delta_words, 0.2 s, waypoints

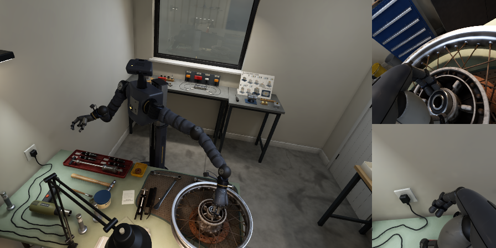R -682 903 1208, -27 57 -77, -94 0 33, 47, tips 15 16 124, 24 77 125, 6 78 125, -10 40 66, -21 39 60. L 263 1009 711, -11 99 -2, 5 3 100, 40, tips 15 -18 124, 24 -73 125, 6 -73 125, -10 -43 56, -22 -41 51. Base. Camera 1157, 6 54 84, 99 -11 0

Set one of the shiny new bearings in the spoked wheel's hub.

R right 0t500500500i500500500r500500500l500500500 L up 1 tipaway 0 close 15t501483497i499507498m500507498r500500500l501500501
